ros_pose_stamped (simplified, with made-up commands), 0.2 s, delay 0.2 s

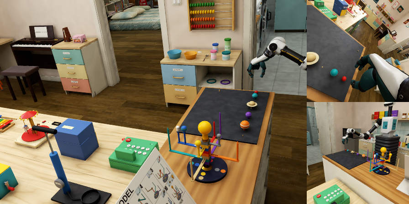R 594 -347 145, 0 0 -100, 98 18 0, 40, tips 15 19 124, 24 74 126, 6 74 126, -10 40 66, -21 39 60. Base. Camera 94 1287 894, 56 -68 -46, -81 -58 -13
pose: {position: {x: 0.5940, y: -0.3470, z: 0.1446}, orientation: {x: -0.642, y: -0.767, z: 0.000, w: 0.001}}
gripper: {position: 0.0405}
thumb: {thumb_x: 0.0152, thumb_y: 0.0188, thumb_z: 0.1243}
index: {index_x: 0.0241, index_y: 0.0745, index_z: 0.1257}
middle: {middle_x: 0.0060, middle_y: 0.0740, middle_z: 0.1256}
ring: {ring_x: -0.0096, ring_y: 0.0399, ring_z: 0.0663}
little: {little_x: -0.0214, little_y: 0.0388, little_z: 0.0598}
base: {forward: 0.0000, left: 0.0000, turn_left: 0.000}

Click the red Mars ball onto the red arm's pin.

pose: {position: {x: 0.5937, y: -0.3455, z: 0.0734}, orientation: {x: -0.642, y: -0.766, z: 0.000, w: -0.001}}
gripper: {position: 0.0409}
thumb: {thumb_x: 0.0154, thumb_y: 0.0188, thumb_z: 0.1243}
index: {index_x: 0.0240, index_y: 0.0745, index_z: 0.1257}
middle: {middle_x: 0.0060, middle_y: 0.0742, middle_z: 0.1257}
ring: {ring_x: -0.0096, ring_y: 0.0408, ring_z: 0.0660}
little: {little_x: -0.0213, little_y: 0.0388, little_z: 0.0598}
